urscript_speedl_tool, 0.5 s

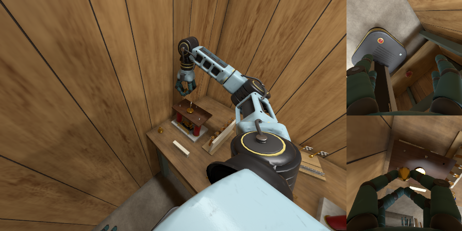R 63 357 534, 0 100 0, 87 0 -50, 18, tips 19 -17 130, 19 17 130, -19 6 127, -19 -6 127. L -254 665 -56, 21 92 33, 4 -34 94, 112, tips 19 66 131, 19 -66 131, -19 -66 131, -19 66 131. Base. Head -42 45. Camera 1375, 0 71 71, 100 0 0

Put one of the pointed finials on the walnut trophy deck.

speedl(in_tool([-0.032, -0.019, 0.051, 0.00, 0.00, -0.23]), a=5) # right
rq_move(248) # right
set_thumb([0.000, 0.000, 0.000]) # right
set_index([0.000, 0.000, 0.000]) # right
set_middle([0.000, 0.000, 0.000]) # right
set_ring([0.000, 0.000, 0.000]) # right
speedl(in_tool([0.000, 0.000, 0.000, 0.00, 0.00, 0.00]), a=5) # left
rq_move(0) # left
set_thumb([0.000, 0.000, 0.000]) # left
set_index([0.000, 0.000, 0.000]) # left
set_middle([0.000, 0.000, 0.000]) # left
set_ring([0.000, 0.000, 0.000]) # left
set_base([0.000, 0.000, -0.002])
set_head([0.00, 0.00])
